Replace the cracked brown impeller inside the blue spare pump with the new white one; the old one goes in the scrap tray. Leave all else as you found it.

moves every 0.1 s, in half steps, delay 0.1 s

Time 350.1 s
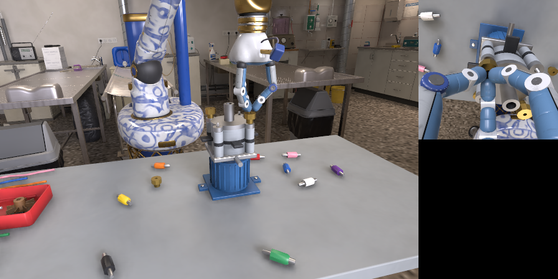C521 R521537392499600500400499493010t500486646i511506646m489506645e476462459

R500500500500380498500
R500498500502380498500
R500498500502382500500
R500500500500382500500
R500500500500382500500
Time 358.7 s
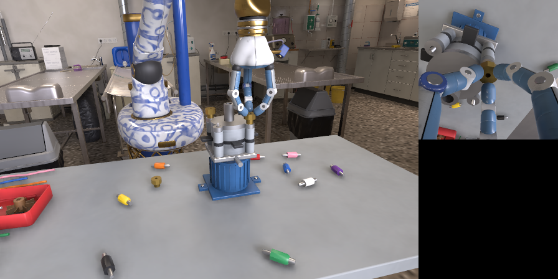C521 R521539392500600499480500402015t500485646i514508647m486508646e472462455

R500510502500620500500m501498500
R500510502500622500500i498501500
R500510500502622500500t500497501
R500510500502622500500
R500510502500622502500
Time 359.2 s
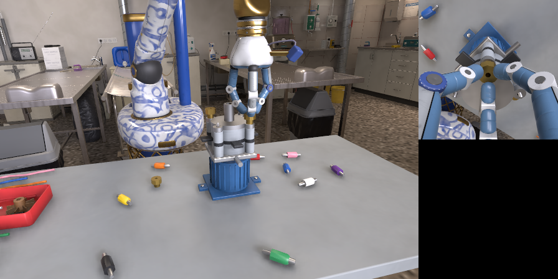C521 R521539392501600500403501475015t500484647i514507647m486507647e476462458

R500510502500622502500
R500510500500620500500
R500510500500612500500
R500510500502572500500i498502500m501499500
Rt500499501
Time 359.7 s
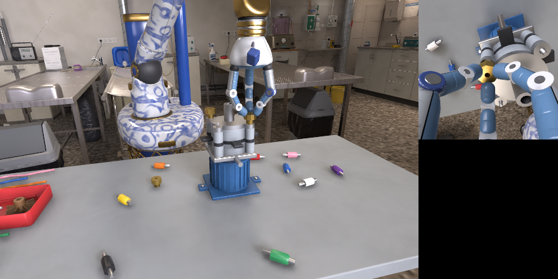C521 R521539392500600500425500566016t500483647i514506646m487508646e480463461

R502510500500506502500i497503500
Rm501499500
Ri497504500
Rt500497500i499505500m499500500
R500504500i500506500m498500500
R500494500t500497500
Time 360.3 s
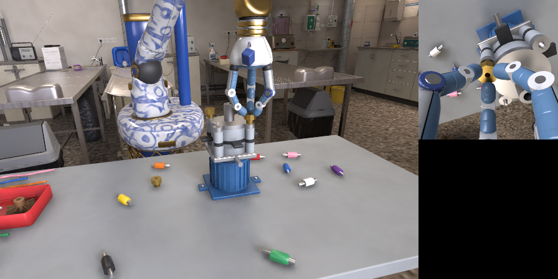C521 R521539392499600500426500567017t500482647i514508646m486508646e481463461

R499470506500496498500t500498500m497501500
R498450520500482498500t500498500i503500500m496502500
R490458555500446500500t500495500i507501500m494504500
R485480589500408500500
R479492610502390500500i505501500
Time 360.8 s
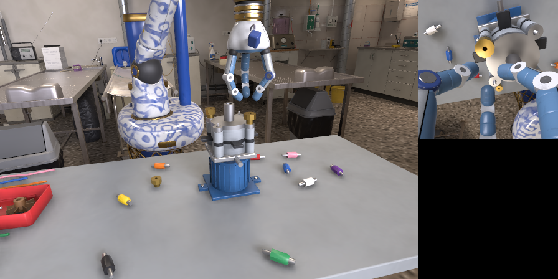C521 R519531403500600499405501533029t500477647i519512646m480511646e473455470

R478498612502386502500
R481500610502384502500
R479502608502386500500
R481518598502384500500
R484536585504384501500
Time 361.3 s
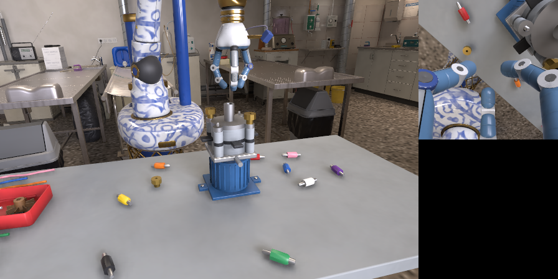C521 R514532433500600498427499432033t500476647i521512646m479512646e457446487

R489560563504384503500
R491582543502386500500
R494598529502386500500
R495606522502384500500
R496604518502390500500
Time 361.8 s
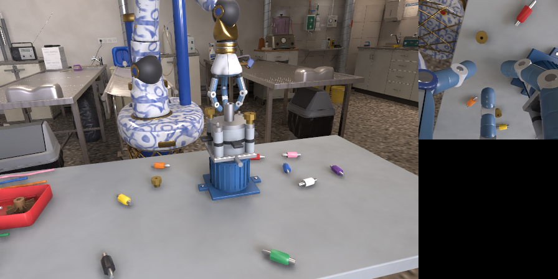C521 R512556444499600500528500404033t500476647i521513646m479512646e460446486

R497594516502402498500
R498572512500424498500
R496548507500450500500
R499522506500474500500
hold
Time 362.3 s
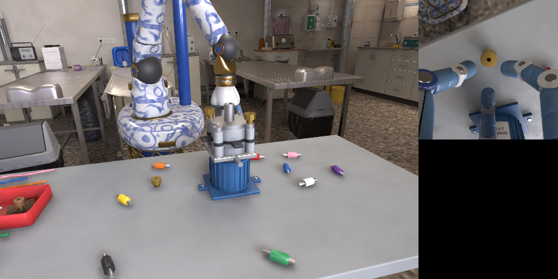C521 R511573447499600500578501438033t500476647i521513646m479512646e466450478

hold
hold
R500522498
R500546498
R500552498
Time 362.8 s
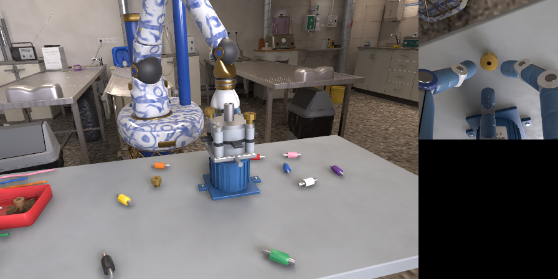C521 R511578447499600500579501439033t500476647i521513646m479512646e470452475

R500542500t500504499i498499500m502499500
R500526502498500498500t500506499i496498500m504498500
R500516500t500506500
R500506500t500504500i496497500m504498500
Rt500504500i496497500m504498500
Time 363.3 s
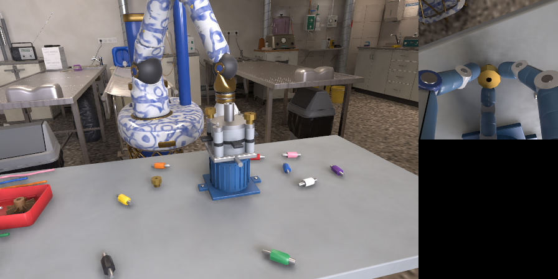C521 R512585447500600500579500439024t500481647i518510647m482510647e474454472

Rt500501499i499499499m501499499
Rt500506497i493496496m507496496
R500496500t500511495i487493493m513493493
R500472500t500513494i484491491m516491491
R500442498500494500500i485491492
R499418494500482500500
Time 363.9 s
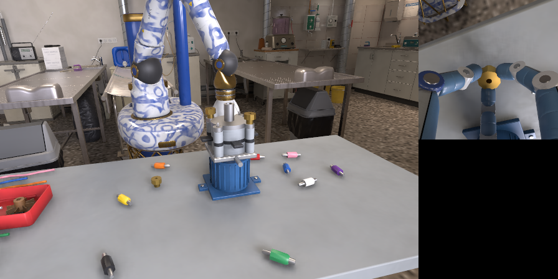C521 R512579447500600500580499440020t500483646i516510646m484510646e470452475

R501402488502472500500
R503392484502462500500
R504388482500458502500
R504384482500456502500
R504388480502456500500
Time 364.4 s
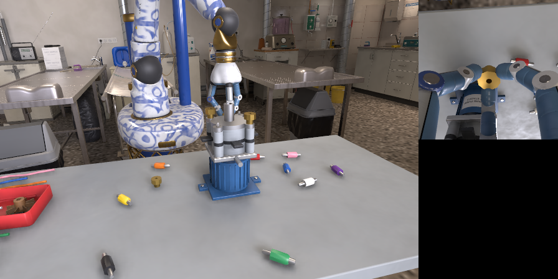C521 R512549443500600499596499471020t500483646i516509646m484510646e456445487

R508394463502452500500
R512406441500448502500
R517440418500450502500
R519468398502452500500
R519488392502456500500
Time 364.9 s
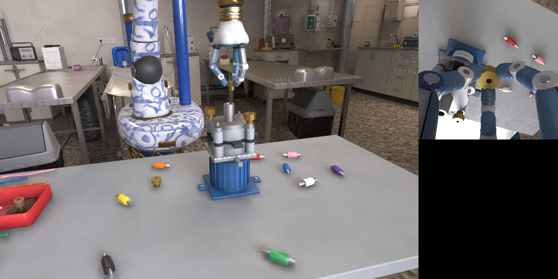C521 R516529426500600501599500517020t500483646i516509646m484510646e458447480

R516500403498462500500i485493493m515490492
R512516431498474500500
R509528457498484500500
R504534480
R501532494
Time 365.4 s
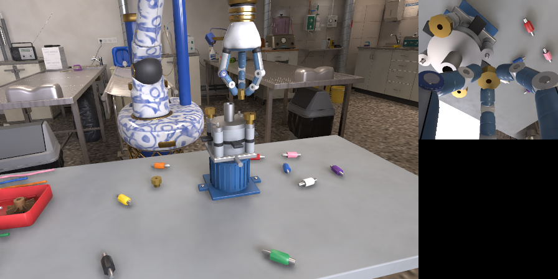C521 R519532409500600501593500537020t500483646i515510646m483509646e464453468

R498520500
hold
Ri487491493m517492492
hold
hold
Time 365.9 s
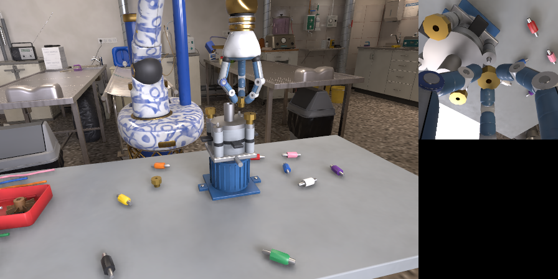C521 R518536409500600500593500537020t500483646i516509646m483509646e464453467

R498500502
R497502504
R495502505
R495502505
R495506503
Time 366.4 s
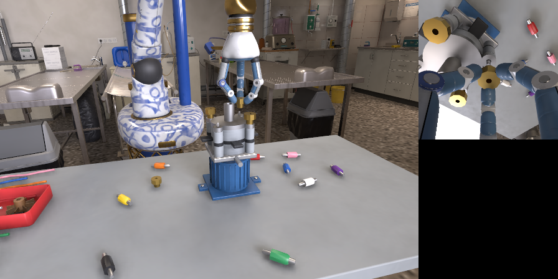C521 R518537410500600500593500537020t500483646i516509646m484509646e464453467

R498510502
R500510500
R500510500i486493492m516490491
R500510500
R500510500
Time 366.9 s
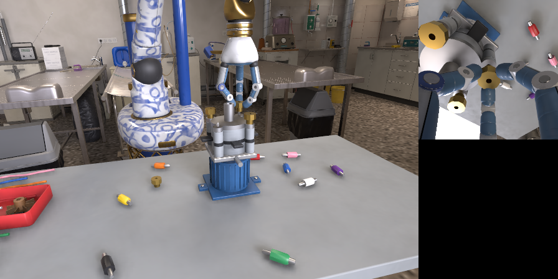C521 R517539410500600500593500537020t500483646i516510646m483509646e464453467

R500508502
R500504502
hold
R500502500
hold
R500502500500518500500
R500502500500564500500
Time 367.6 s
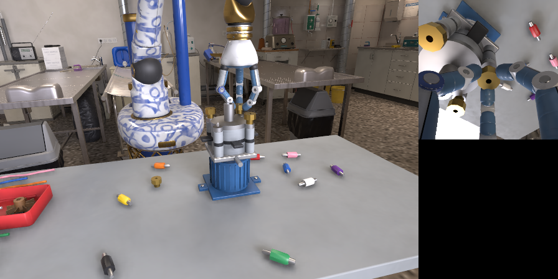C521 R517541410500600500593500536020t500483646i516510645m483509646e464453467

R500502500500602500500
R500502500500616500500
R500502500500600500500t500507497i491496496m510494495
R500502500500554500500t500501499i498499499m502499499
R498502500500516500500t500499500i501500500m499500500
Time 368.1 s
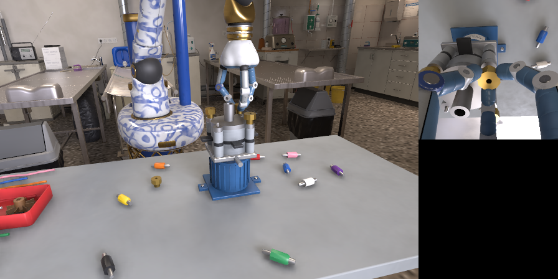C521 R517541410500600500591500458020t500483646i516509646m484509646e466453469

Rt500499500i501501500m499500500
Rt500498500i501501500m498500500
Rt500498500i501501500m498500500
Rt500498500
hold
R502494500m501500500
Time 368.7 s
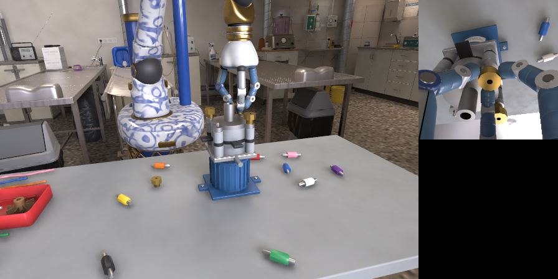C521 R517541410500600500587500451027t500480646i519511646m480510646e466453469

R502482498m501500500
R502476498500484500500t500503500i497498500m504499500
R502482500502442500500t500504501i497498501m504498501
R502490500502406500500m504498500
R500496498500392500500t500503500i496498500m503498500
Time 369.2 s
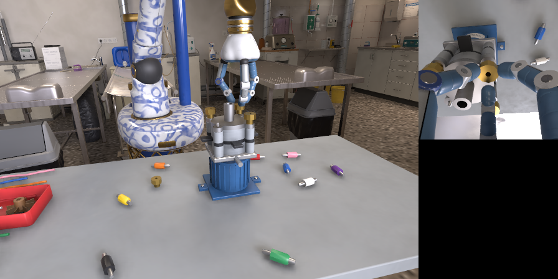C521 R518537410500600500595500470023t500482646i517510646m483510647e466453469

R500498500500390500500t500503499i496498498m504497498
R500500500500390500500t500501500i499499500m501499500
R500500500500390500500t500503499i497498499m504498499
R498500500500390500500t500507497i492495496m508496496
R500498500502392500500t500499500i499500500m500501500
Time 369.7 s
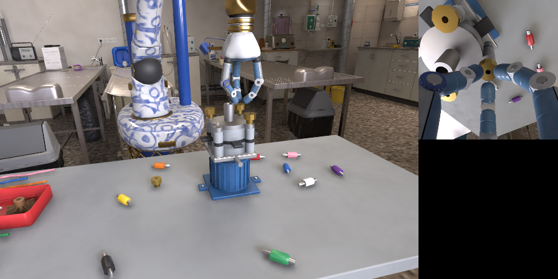C521 R518537410500600500567500574013t500486646i513507646m488507646e462453466

R500498500500390500500
R500504500500406500500
R500514502500450500500e500502498
R500518500500504500500m499500501e508500502
R500512500500564500500i501500501
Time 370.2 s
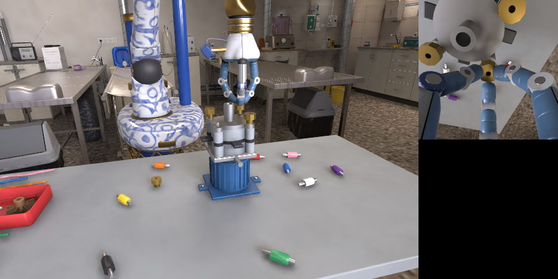C521 R518537410500600500501500600014t500485646i513507645m488507645e461453464

R500512500500604500500
R500512498500618500500i501502502m498501502
R500512498500622500500i501503502m497501502
R498512498500622500500i501504502
R498512500500622502500i501505503m497501503
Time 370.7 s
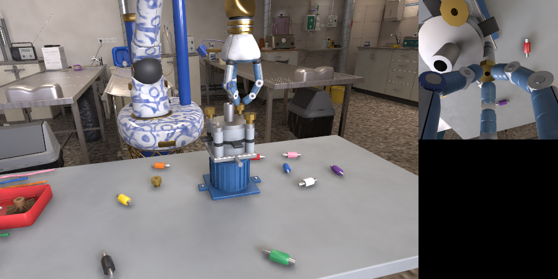C521 R518538410501600500583500556013t500484646i513505645m488507645e464453467

R500512500500620502500m497501503
R500512500500620500500i502505503m497501503
R498514500502620500500m496501503
R498514500502622500500i503506502
R500514500502622502500i503506502
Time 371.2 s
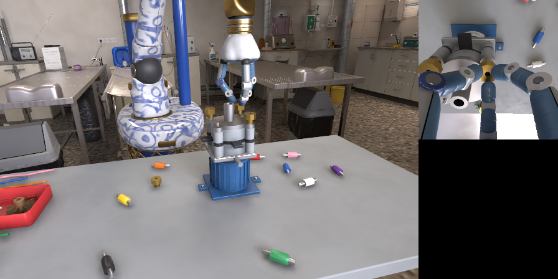C521 R518537410501600500587499450013t500484646i512506646m488508646e467452470

R500514500502622502500
R500514500502622500500m495501502
R500514500500620500500i503506503
R500514500500620500500
R500514500502620500500i504506503m494501503
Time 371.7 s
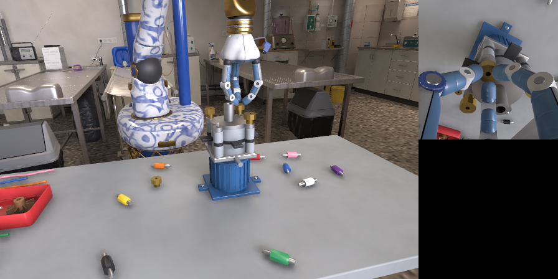C521 R518537410500600499502499400013t500484646i512507646m488508646e469453472

R500514500502622500500
R500514500500620500500
R500514500500622500500i505506503
R500514500502622500500m494501503
R500514500502622500500i505506503
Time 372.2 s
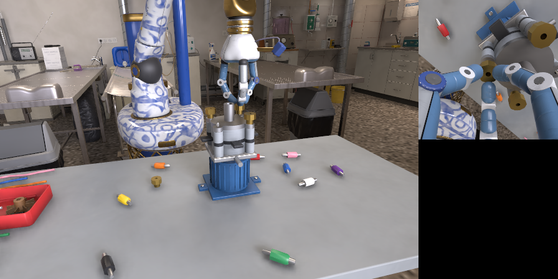C521 R518537410500600500407500464014t500484646i512507646m488508646e473453475

R500514500500622500500i506506503e524506513
R500514500500620502500m493501503
R500514500500604502500
R500514500500558500500i506506504
hold
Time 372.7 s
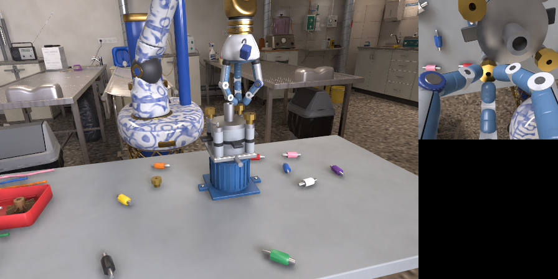C521 R518538410500600500420500560014t500484646i512508646m488507646e477454478

Ri507506504m492502504
hold
R500510500
R500502500i508507504
R500496500500484500500
R502496500500438500500i500499500m492503504
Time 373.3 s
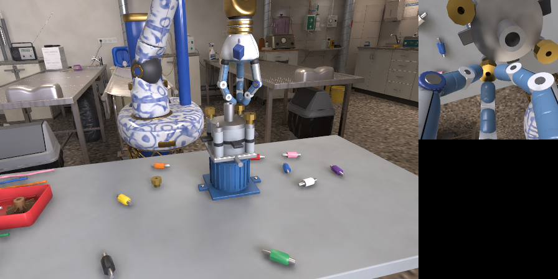C521 R517537410500600500421500562017t500484646i516511649m487507647e477454478

R502498500500400500500i495495497m499501500
R498498500500384500500m505499497
R498498500500380498500
R500500500502382498500m504499498
R500500500502382500500i499499500
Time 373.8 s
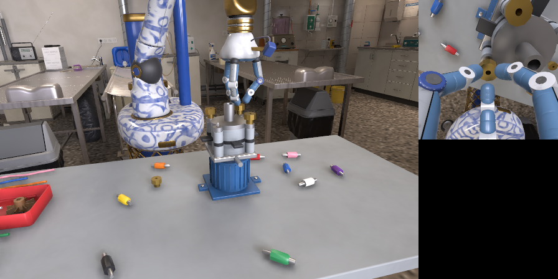C521 R518537410500600500402500479017t500484646i514509647m484508647e474453476

R500500500500382500500
R500500500500384500500
R500500500500382500500
R500500500502382500500
R498500500502384500500
